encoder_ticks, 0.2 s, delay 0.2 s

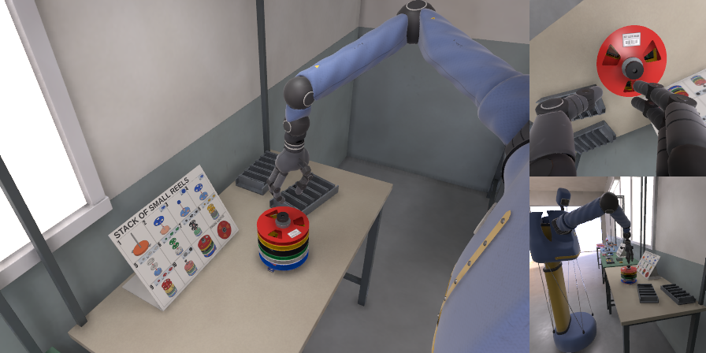R joints 109 48 -117 118 -71 0 100, 696 -271 253, 9 1 -100, 53 85 5, 49, tips 0 -37 176, 15 35 178, -15 35 178. Torso joints 835. Base. Camera 208 611 1040, 45 -68 -58, -85 -52 -4
3285,2591,718,3386,1244,2049,3183,49,0,-37,176,15,35,178,-15,35,178,835,0,0,2048

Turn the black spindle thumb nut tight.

3317,2742,699,3448,1283,1917,3088,50,0,-37,176,15,35,178,-15,35,178,835,0,0,2049
